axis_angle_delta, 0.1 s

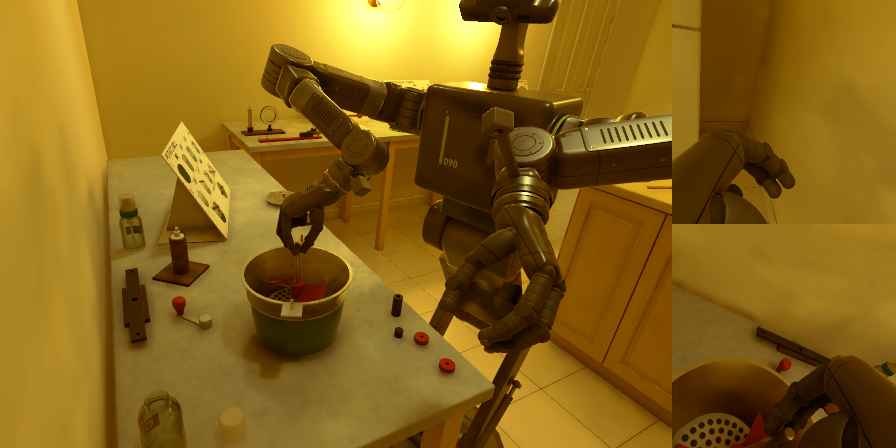R 437 -117 199, 4 -6 -100, 80 -59 7, 1, tips 15 38 123, 24 53 125, 6 55 125, -10 43 58, -22 41 52. L 533 294 330, 74 -20 -64, -26 -97 0, 44, tips 15 -17 124, 24 -76 125, 6 -77 125, -10 -40 66, -22 -40 59. Base. Camera 864 442 584, -62 -66 -43, -75 67 5

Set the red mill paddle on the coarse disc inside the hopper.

right position: 0.0 0.0 0.1; gripper: 0.0; thumb: -0.1 0.5 -0.2; index: 0.0 -0.1 0.0; middle: 0.0 -0.3 -0.1; ring: 0.0 0.0 0.0; little: 0.0 0.0 0.1
left position: 0.0 0.0 0.0; gripper: 4.4; thumb: 0.0 0.0 0.0; index: 0.0 0.0 0.0; middle: 0.0 0.0 0.0; ring: 0.0 0.0 -0.1; little: 0.0 0.0 -0.1
base: 0.0 0.0 0.0
